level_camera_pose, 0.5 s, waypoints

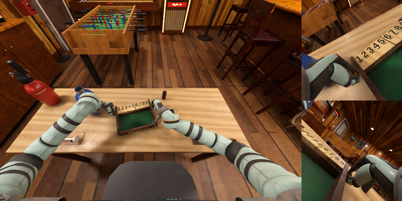R 16 545 371, -29 84 46, -23 -53 82, 4, tips 13 28 104, 13 51 105, 6 37 55. L -231 545 307, 28 93 -22, 24 -30 -92, 6, tips 12 -26 105, 13 -51 105, 6 -37 56. Base. Head 0 46. Camera 581, 0 80 60, 100 0 0
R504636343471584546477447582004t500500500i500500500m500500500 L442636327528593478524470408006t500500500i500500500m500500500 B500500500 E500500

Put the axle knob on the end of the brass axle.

R504636343472584545477448582001t501510497i502489497m500501498 L443636327529593478525470408000t500494499i501506498
